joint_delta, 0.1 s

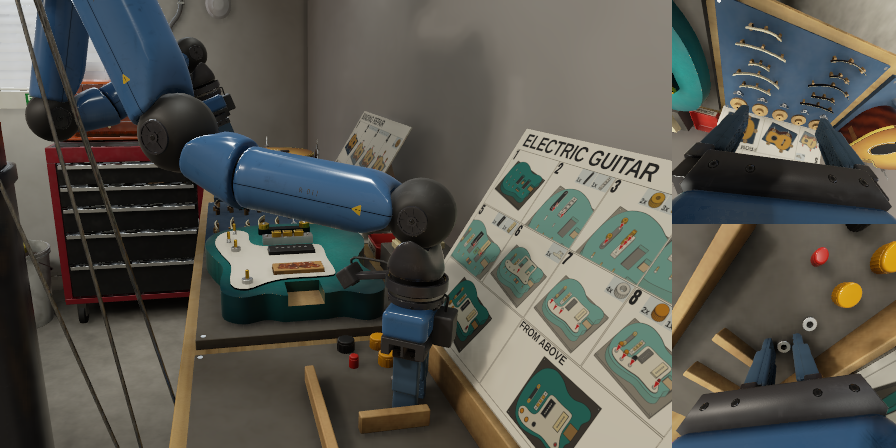R joints 42 19 65 0 -85 0, 427 -528 883, 0 0 -100, 67 74 0, 27. L joints 21 -21 140 8 -98 -18, 352 286 1065, 37 0 -93, 0 100 0, 94. Torso joints 839. Base. Camera 151 -1036 1260, 32 90 -28, 94 -33 1

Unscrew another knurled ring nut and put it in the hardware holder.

R500494535500471500500 L501500500500500499500 B500500500
